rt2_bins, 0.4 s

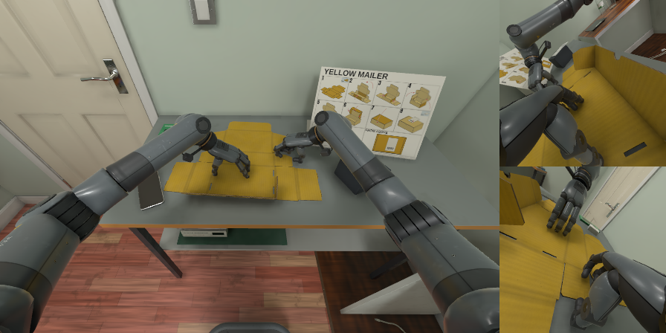R 687 -148 5, 6 14 -99, 39 91 15, 24, tips 18 19 107, 26 74 109, 6 44 75, -13 40 67. L 600 68 17, 3 -3 -100, 2 100 -3, 96, tips 18 10 122, 29 -106 123, 6 -100 125, -18 -107 121. Base. Head 0 47. Camera 126 0 556, 68 0 -73, 0 -100 0

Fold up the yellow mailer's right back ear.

0 128 127 128 128 128 128 191 128 128 129 128 128 128 128 128 128 128 128 128 128 124 126 127 127 124 5 128 128 128 128 128 128 128 123 127 128 128 128 128 128 128 128 128
